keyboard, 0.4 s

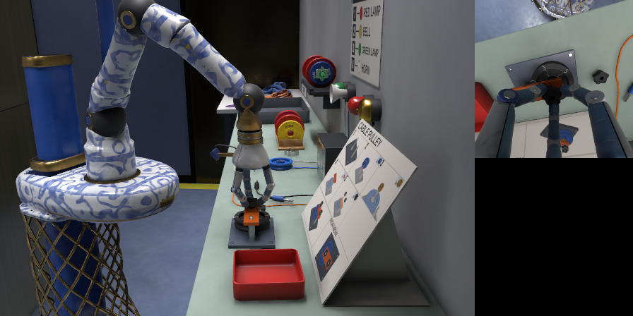R 22 412 1065, 0 100 0, 72 0 69, 24, tips 0 -22 146, 16 11 146, -16 10 146. Base. Camera 1345, -1 27 96, 100 3 0

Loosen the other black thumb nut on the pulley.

> r1 q49 x15
